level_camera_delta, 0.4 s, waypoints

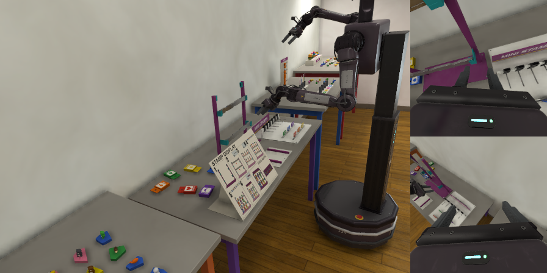R 599 219 2196, -74 66 -7, -13 -4 99, 110. L 301 599 1712, -60 72 36, 71 27 64, 41. Base. Camera 800, -4 39 92, 99 11 0

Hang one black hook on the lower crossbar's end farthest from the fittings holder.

R500500501 L550593568516473472500 B500500500
